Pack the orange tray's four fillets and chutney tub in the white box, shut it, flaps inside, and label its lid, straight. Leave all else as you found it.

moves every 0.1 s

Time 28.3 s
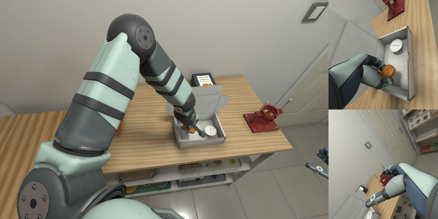C552 R604604287451508587586515548080t513490603i518589604m503590605r489590602e606584164 L527652340490599490441486420028t512481604i518440605m503440605r489442602e482540321 E532552

L499533497
L499538498e511534510
L499534499
L499525499
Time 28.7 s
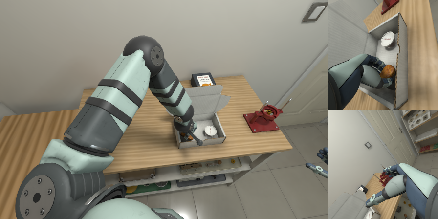C552 R603604287451508587586516548080t513490603i518589604m503590605r489590602e606584164 L527667339490599490442486420028t512481604i518440605m503440605r489442602e486553324 E532552

L499515499
hold
Lt500488497m501505499r500502500
hold
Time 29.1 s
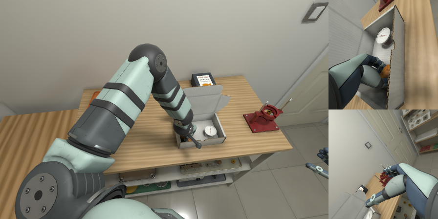C552 R603604287451508587586515548080t513490603i518589604m503590605r489590602e606584164 L527671339490599490442486420028t512481604i518440605m503440605r489442602e487556325 E532552

hold
hold
hold
L498499500
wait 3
L498499500t500494499i500502500m500502500r500501500
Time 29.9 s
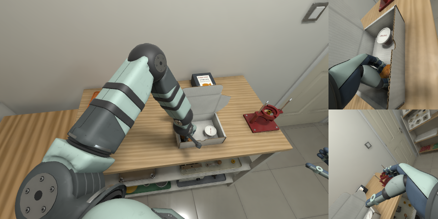C552 R603604287451508587586515548080t513490603i518589604m503590605r489590602e606584164 L527671339490599490442486420028t512480604i518440605m504440605r489442602e487556325 E532552

Lt501500500i500501500m500501500r500501500
L499498500t500501500i500499500m500499500r500499500
L499498500
L499498500t499500500i500499500m500499500r500498500
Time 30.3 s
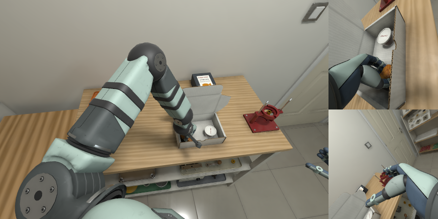C552 R603604287451508587586515548080t513490603i518589604m503590605r489590602e606584164 L527670339490599490442486420032t513483605i518438605m504438606r489440602e487556325 E532552

L498496499t499501500i500499500m500499500r500498500
L498484499t500505500i500495500m500495500r500495500
L498469500t500508500i500492501m500493500r500491500
L493455500500499500500t500506500i500494501
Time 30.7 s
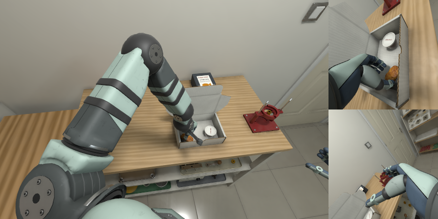C552 R603604287451508587586515548080t513490603i518589604m503590605r489590602e606584164 L526662339490599490442486420043t512488605i518432606m504433606r489433603e485550324 E532552

L484450500500498500500i500498500r501496500
L465462499501495500500
L446479500501492501500
L436489502500491501500e452487504
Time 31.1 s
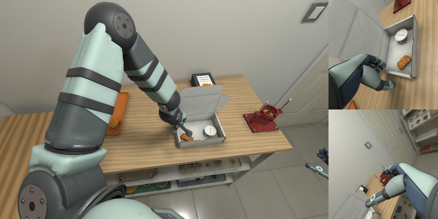C552 R603604287451508587586515548080t513490603i518589604m503590605r489590602e606584164 L510648339491599490449487415046t512490605i518431605m504431606r490431603e472535322 E532552

L435492505500491500500
L436494510501492500500
L438495516502492500500
L441497522502492500500
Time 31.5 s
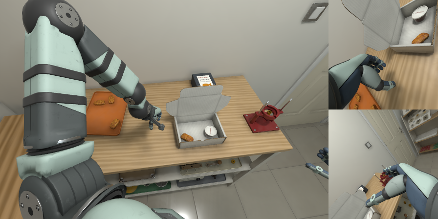C552 R604604287451508587586515548080t513490603i518589604m503590605r489590602e607584164 L484646344492599491459489409046t512490605i518431605m504431606r490431603e448533322 E532552

L443499527501493499500
L444501532501493499500
L445503534502493499500
L446505534502493499500
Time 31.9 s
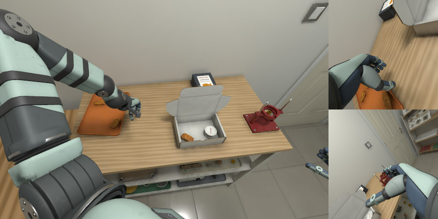C552 R604604287451508587586515548080t513490603i518589604m503590605r489590602e607584164 L461647358495600492469491406046t512490605i518431605m504431606r490431603e426536317 E532552

L446506533502492498500e468515490
L446506533502492498500e474516493
L446507533502492499500e482516497
L446507533502492500500e487517500
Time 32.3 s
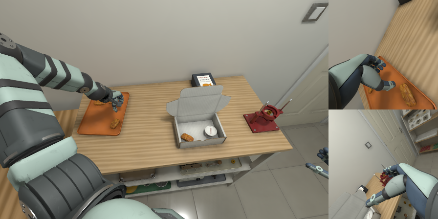C552 R604604287451508587586515548080t513490603i518589604m503590605r489590602e607584164 L439650372498600493480493402046t512490605i518431605m504431606r490431603e415542314 E532552

L447508532501492501500e489519502
L448507532501492501500e491521504
L448507532501491501500e493524505
L449507531501491501500
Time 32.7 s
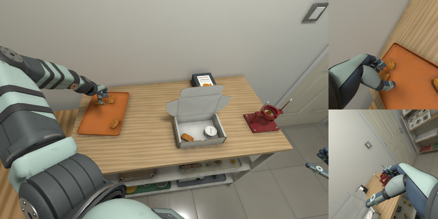C552 R604604287451508587586515548080t513490603i518589604m503590605r489590602e607584164 L416654386498600494492494401046t512490605i518431605m504431606r490431603e411551315 E532552

L453506529501492501500
L463504523501494501500
L473503517501496501500
L486501508
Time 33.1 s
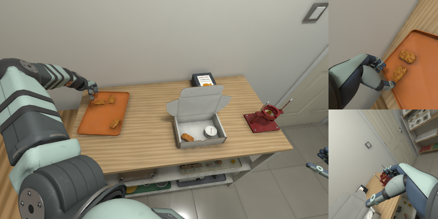C552 R604604287451508587586515548080t513490603i518589604m503590605r489590602e607584164 L401656395497600494500494400046t512490605i518431605m504431606r490431603e411561318 E532552

hold
L501498499
hold
L501501499501499500500t500501500i500499500m500499500r500499500
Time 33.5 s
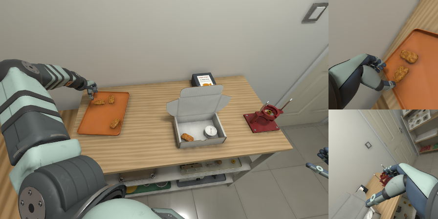C552 R604604287451508587586515548080t513490603i518589604m503590605r489590602e607584164 L401656396497600495500495400046t512490605i518431605m504431606r490431603e411562319 E532552

L503511499501497500500t500503500i500497500m500497500r500497500
L505522499500496500500
L505529499500496500500
L504530499500497500500
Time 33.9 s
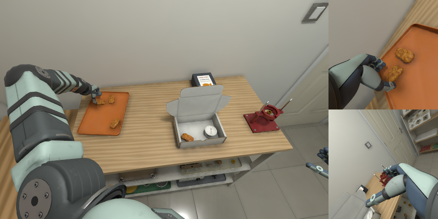C552 R604604287451508587586515548080t513490603i518589604m503590605r489590602e607584164 L402666395497600495506495400051t512493605i518429605m504428606r490428603e413567321 E532552

L503525499
L502518499
L501509498
L500503498
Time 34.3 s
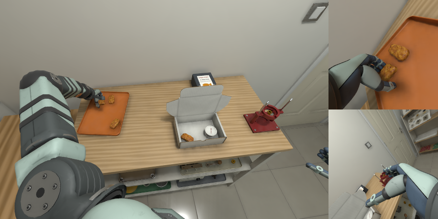C552 R604604287451508587586515548080t513490603i518589604m503590605r489590602e607584164 L403672396497600495507495400051t512493605i518429605m504428605r490428603e416574324 E532552

hold
Li499500500
Lt501498500i499502500m500502500r500501500
Lt501495500i500505500m500505500r500505500
L500500498499500500500t500492500i500509500m500508500r500508500
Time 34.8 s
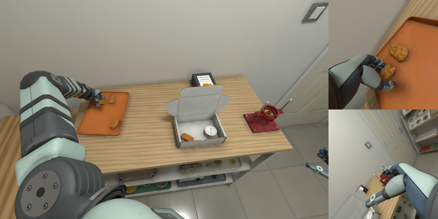C552 R604604287451508587586515548080t513490603i518589604m503590605r489590602e607584164 L403672396497600496507496400046t513490605i518430605m503431605r490431603e416574324 E532552

Lt500490500i500511500m500511500r500510500
Lt500489500i500512500m500512500r500511500
Lt500498500i500504500m500501500r500505500
Lt500496499i500504499m500501499r500505500
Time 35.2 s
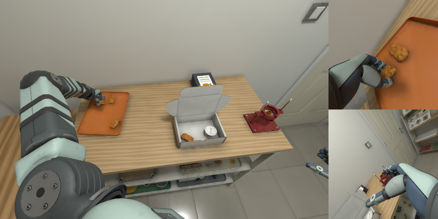C552 R604604287451508587586515548080t513490603i518589604m503590605r489590602e607584164 L403672396497600495507495400030t513482605i518438606m503440606r490442603e416574324 E532552

Lt501491498i500506499m500502499
Lt501488497i500508498m500504499
L499500498r500503499
Lt500489497i500509498m500505499r500504499
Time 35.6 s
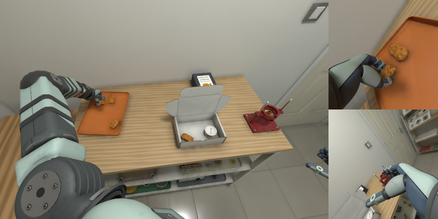C552 R604604287451508587586515548080t513490603i518589604m503590605r489590602e607584164 L403672396497600495507495400026t513479604i518439605m503441605r490444603e416574324 E532552

hold
Lm500504499
L499497498m500503499
L499483499
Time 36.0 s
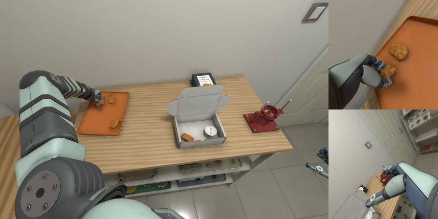C552 R604604287451508587586515548080t513490603i518589604m503590605r489590602e607584164 L402672395496600494507494400026t513480604i518440605m503442605r489445602e416573323 E532552

L501468499
L512462493500502501500
L522463486500503501500e498459491
L533468479500504502500e503459492
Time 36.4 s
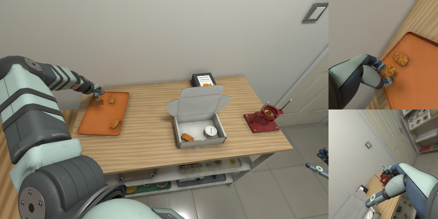C552 R604604287451508587586515548080t513490603i518589604m503590605r489590602e607584164 L409658392496600494503495400026t513480604i518440605m503442605r489445602e413561320 E532552

L545477473499506503500
L553485468498507503500
L556487467498508502500
L556488466498508502500
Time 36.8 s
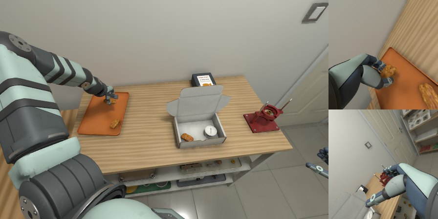C552 R604604287451508587586515548080t513490603i518589604m503590605r489590602e607584164 L432651379491599493493493401026t513480604i518440605m503442605r489445602e417546318 E532552

L556489466498508502500e518479500
L556489465499507501500
L556490465500507500500
L555491465500507499500
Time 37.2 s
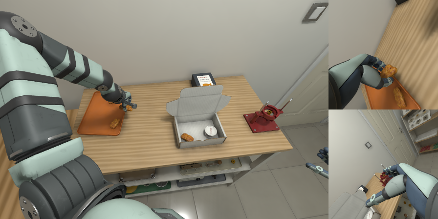C552 R604604287451508587586515548080t513490603i518589604m503590605r489590602e607584164 L456647365489599494482492402026t513480604i518440605m503442605r489445602e426537318 E532552

L555492465500507499500
L555493465500506499500
L556495466500506498500
L557497467499506498500
